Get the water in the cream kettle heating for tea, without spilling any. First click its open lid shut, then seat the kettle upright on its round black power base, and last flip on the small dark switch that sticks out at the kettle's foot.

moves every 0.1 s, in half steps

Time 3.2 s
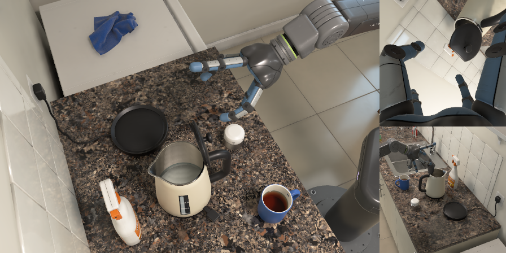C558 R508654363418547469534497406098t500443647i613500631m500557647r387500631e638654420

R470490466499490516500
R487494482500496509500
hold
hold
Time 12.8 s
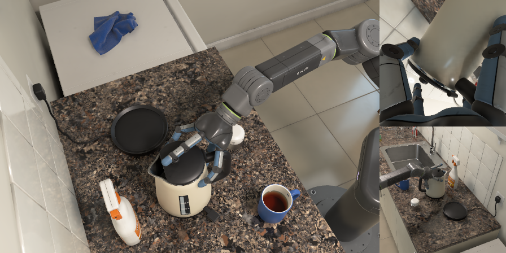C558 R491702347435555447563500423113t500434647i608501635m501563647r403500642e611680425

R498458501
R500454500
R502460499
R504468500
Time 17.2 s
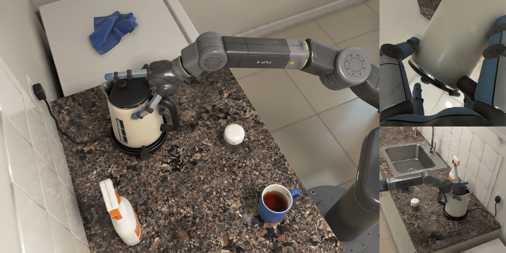C558 R456697398417554489510495401114t500433647i608501635m507563647r403500642e597686407

Rt500499500m501501500
Rt500499500m501502500
Rt500499500m500502500
Rt500495500i501500499m499505500r497500498
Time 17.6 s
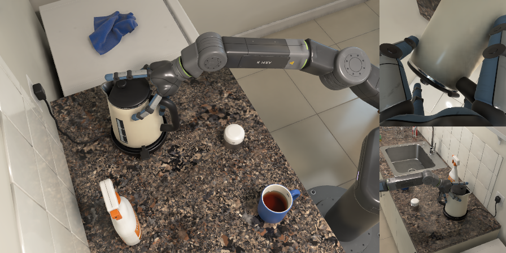C558 R456698398417554489510494401119t500431647i608501635m507566647r403500642e597686407

Rt500490499i504500497m496512500r491500494
Rt500489499i505500496m495513500
Rt500493500i506499495m495509500r491500494
Rt500498501m496504500r494500495
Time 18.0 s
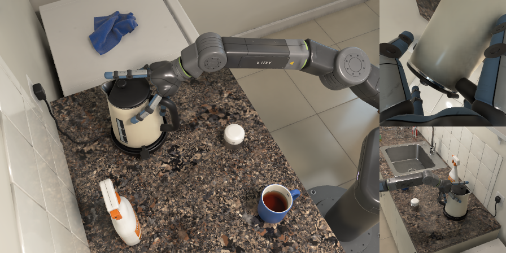C558 R456698398417554489509494401140t500421646i610501633m503577647r395500638e597686407

Rt500501501r495500496
Ri502500498
Rr495500496
hold
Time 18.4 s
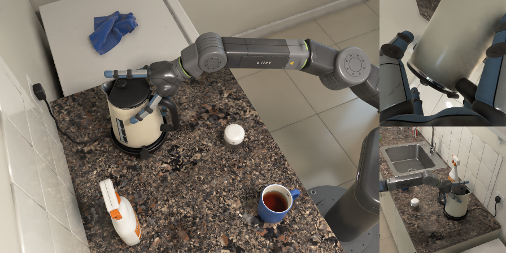C558 R456698398417554489509494401143t500421647i613500630m500579647r391500634e597686407

Rr496500496
R500498500r496500496
R503486501
R507470501r497500498
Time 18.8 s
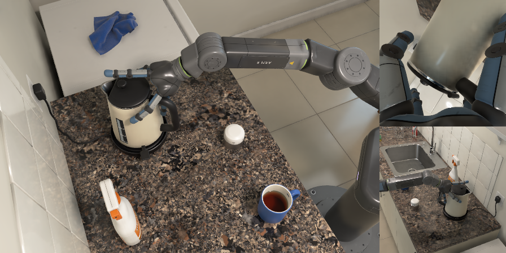C558 R456698398417554489509494401143t500421647i613500631m500579647r390500633e597686407

R514450502
R523438502r496500496
R540430505
R555428506
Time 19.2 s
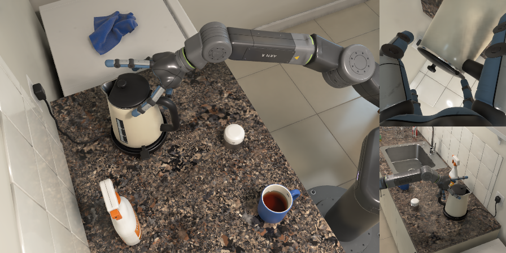C558 R459688398417554489509494401143t500421647i613500631m500579647r387500630e599682407

R566434507
R568442506
R559454506
R542466504
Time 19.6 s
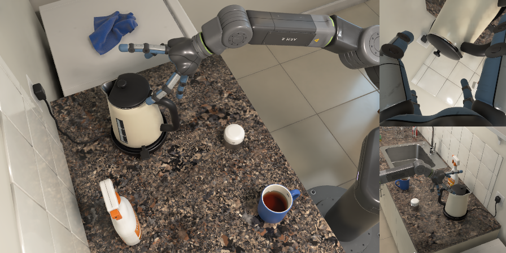C558 R469679399417554489509494401143t500421647i613500631m500579647r386500629e609673415

R523482502
hold
R503498501
hold
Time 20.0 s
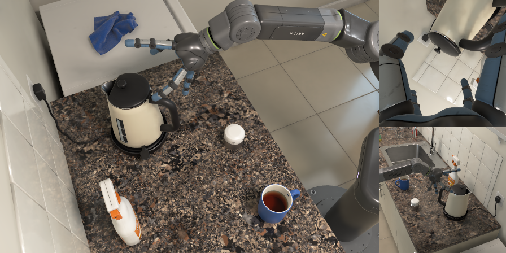C558 R473676400417554489509494401143t500421647i613500631m500579647r385500629e612671416

hold
hold
Rt500507500m500493500r503500502
Rt500521504i492500506m500479504r515500511
Rt500532504i490500508m500479503r518500513
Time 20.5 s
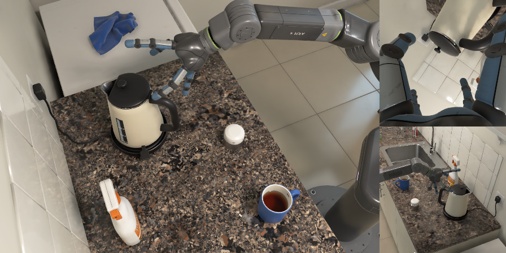C558 R473676399417554489509494401129t500428648i611500632m500573647r389500632e612671416

Rt500532502i483500512m500480502r518500512
Rt500532499i481500511m500481501r519500510
Rt500529496i481500510m500483500r520500509
Rt500524496i480500509m500485500r520500508
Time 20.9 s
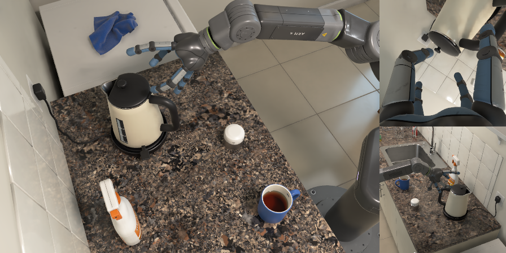C558 R473676399417554489509494401065t500468650i590500646m500549650r412500646e612671416

Rt500516497i479500507m500485500r521500506
Ri479500506m500486500r521500505
Ri479500505m500486499r521500503
Ri479500503m500486498r521500502
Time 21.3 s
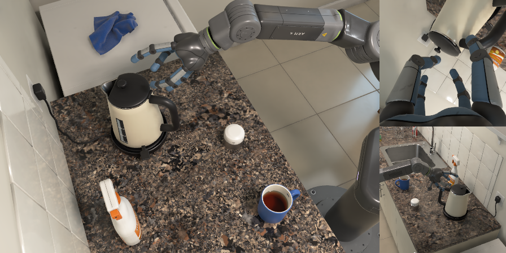C558 R473676399417554489509494401033t500484647i567500654m500533650r436500652e612671416

Ri478500502m500486497r521500501
Ri478500500m500487497r521500499
Ri479500499r521500498
R502502490497504499500i479500498r521500496
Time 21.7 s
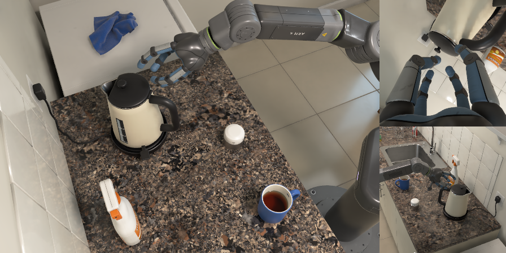C558 R473676399417554489509494401018t500484647i542500655m500518647r460500652e612671416

R505504475497512499500i483500497r520500495
R512506452495522498500i488500497r518500495
R516508429491530496500i492500497
R520508414488538495500i494500497
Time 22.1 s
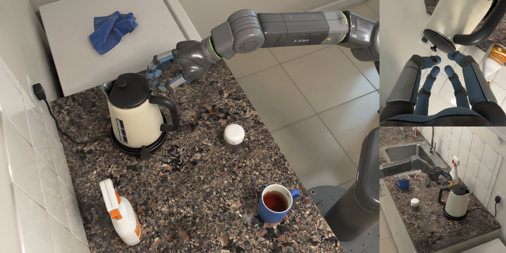C558 R474676395417555494502492400016t500484647i525500653m500516646r480500648e614666413

R523510406487542495500i495500497
R523510406487544495500i495500497
R522512409487544495500i495500496
R517514413487544495500
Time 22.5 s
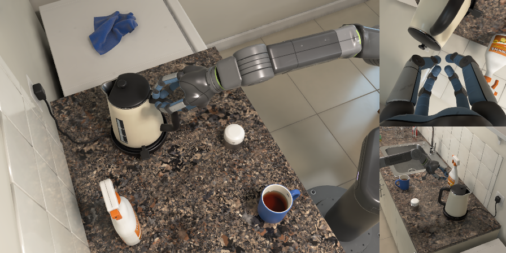C558 R478679378419558511475484404016t500484647i518500648m500516646r484500647e614659400

R513518422487544495500
R506524432487544495500
R498532443487544495500
R489546452489536496500
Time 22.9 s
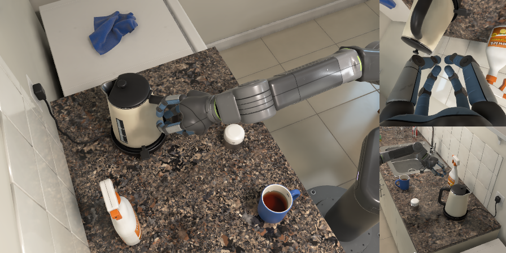C558 R480682367425561526452478415016t500484647i516500646m500516646r484500647e608661387

R479564461
R467584478497510499500
R453600499
R444610517
